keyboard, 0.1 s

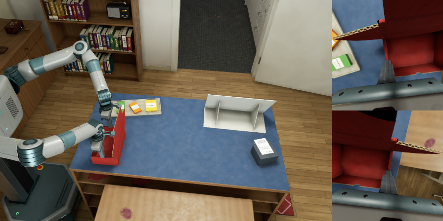R -365 1339 933, 0 100 0, -8 0 -100, 0. L -352 1339 1164, 0 100 0, -8 0 -100, 0. Base. Camera 1429, 0 72 70, 100 -1 0

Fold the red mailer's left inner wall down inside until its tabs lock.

-
